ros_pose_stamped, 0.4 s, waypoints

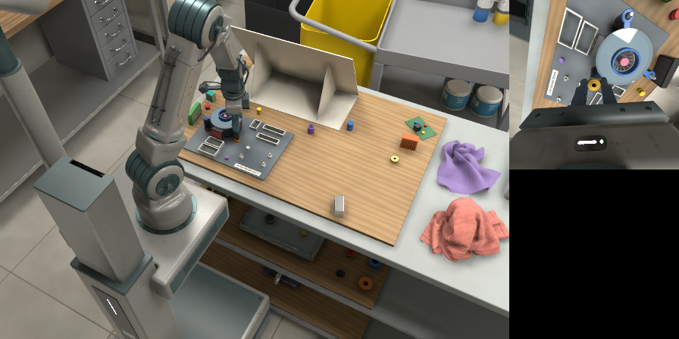R 438 4 102, 0 0 -100, 86 52 0, 25. Base. Camera -474 -606 1180, 55 33 -77, 48 -88 -3
pose: {position: {x: 0.4380, y: 0.0042, z: 0.1025}, orientation: {x: -0.491, y: -0.871, z: 0.000, w: 0.002}}
gripper: {position: 0.0247}
base: {forward: 0.0000, left: 0.0000, turn_left: 0.000}

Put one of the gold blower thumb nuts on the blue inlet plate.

pose: {position: {x: 0.4380, y: 0.0045, z: 0.0938}, orientation: {x: -0.491, y: -0.871, z: -0.001, w: 0.002}}
gripper: {position: 0.0152}
base: {forward: 0.0002, left: 0.0000, turn_left: 0.000}
